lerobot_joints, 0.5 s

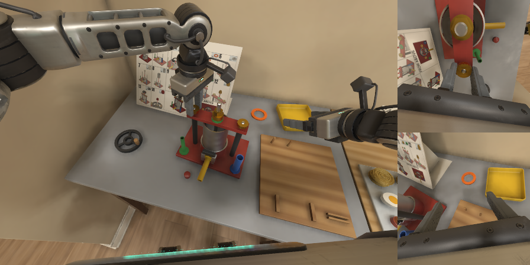R joints 65 98 -92 133 32 -29 54, 402 -331 177, 73 18 -66, 24 -97 0, 90. L joints 91 10 -93 84 -89 88 -57, 444 -14 200, 0 1 -100, -75 66 0, 28. Torso joints 465. Base. Head -4 54. Camera 113 -5 529, 59 -4 -81, -7 -100 0
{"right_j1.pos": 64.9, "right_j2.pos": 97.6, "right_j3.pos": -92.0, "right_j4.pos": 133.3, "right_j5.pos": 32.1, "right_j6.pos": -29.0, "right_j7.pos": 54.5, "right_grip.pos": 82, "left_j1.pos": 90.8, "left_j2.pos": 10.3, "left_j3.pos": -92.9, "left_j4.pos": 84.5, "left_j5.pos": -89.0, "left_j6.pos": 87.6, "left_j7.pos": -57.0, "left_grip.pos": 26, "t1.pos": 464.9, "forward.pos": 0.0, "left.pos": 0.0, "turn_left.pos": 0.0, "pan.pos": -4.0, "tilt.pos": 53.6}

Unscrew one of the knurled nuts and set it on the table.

{"right_j1.pos": 64.9, "right_j2.pos": 97.7, "right_j3.pos": -92.0, "right_j4.pos": 133.2, "right_j5.pos": 32.3, "right_j6.pos": -28.9, "right_j7.pos": 54.4, "right_grip.pos": 82, "left_j1.pos": 91.6, "left_j2.pos": 10.2, "left_j3.pos": -94.0, "left_j4.pos": 84.9, "left_j5.pos": -88.6, "left_j6.pos": 86.7, "left_j7.pos": 12.0, "left_grip.pos": 0, "t1.pos": 464.7, "forward.pos": -0.1, "left.pos": 0.0, "turn_left.pos": 0.0, "pan.pos": -4.0, "tilt.pos": 53.6}
